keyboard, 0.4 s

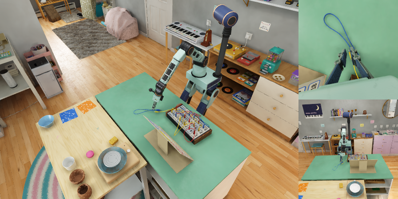R -33 1270 1249, -25 96 10, 35 0 94, 16. Base. Camera 1342, -4 68 73, 100 6 0

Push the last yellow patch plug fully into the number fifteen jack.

> d13 f17 s7 i2 q2 j5
